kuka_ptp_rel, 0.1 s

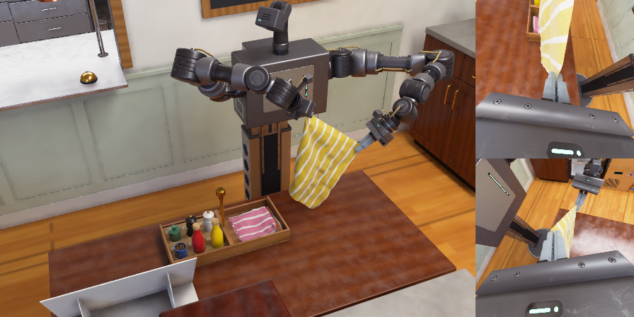R joints 133 30 -120 96 -16 67 -97, 458 -71 455, -38 63 -67, 86 52 -1, 2. L joints 100 52 -98 118 -41 29 70, 450 140 257, -13 -75 -65, -99 17 0, 2. Torso joints 768. Base. Camera 1733 -713 1272, -78 24 -57, 32 95 -4

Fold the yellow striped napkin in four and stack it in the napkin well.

R: PTP_REL {A1 0.43, A2 0.96, A3 0.28, A4 2.46, A5 -0.67, A6 -3.24, A7 1.76}
R: GRIP(3.4)
L: PTP_REL {A1 2.70, A2 0.04, A3 0.09, A4 1.14, A5 -3.41, A6 -0.09, A7 1.78}
L: GRIP(3.4)
